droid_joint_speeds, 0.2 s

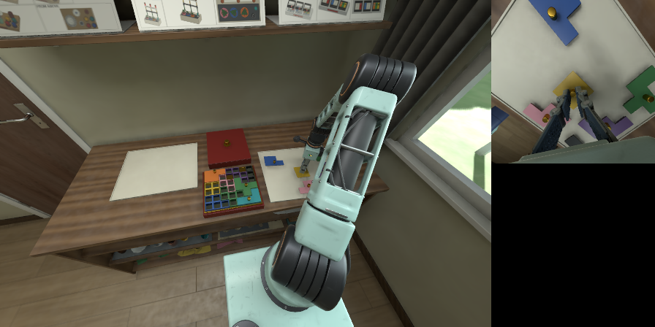R joints 38 49 7 96 -9 36 -83, 475 -278 46, 1 0 -100, 84 -54 1, 14. Torso joints 382. Base. Camera -4 121 734, 63 -12 -77, -18 -98 0

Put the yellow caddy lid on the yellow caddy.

[0.02, -0.12, 0.02, 0.03, 0.01, 0.09, -0.01, 1.00, 0.000, 0.000, 0.000, 0.00]
